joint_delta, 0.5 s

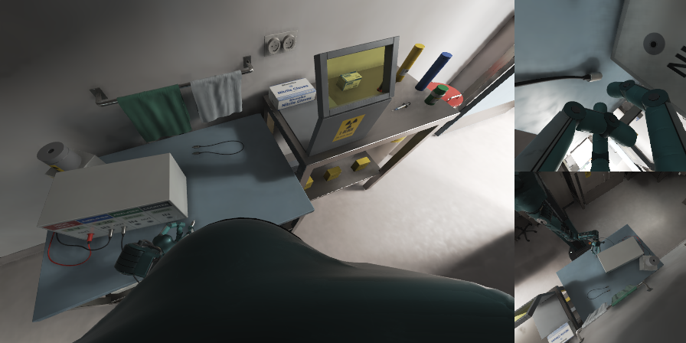R joints -62 4 102 -11 -107 92, 340 211 48, 65 -42 -64, 53 -35 77, 28, tips 0 30 106, 16 9 152, -16 9 152. Torso joints 713. Base. Camera 96 -15 793, 50 -11 -86, -22 -98 0

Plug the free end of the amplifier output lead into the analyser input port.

R504497499501506492507t500500499i504503500m496503500 B500500500
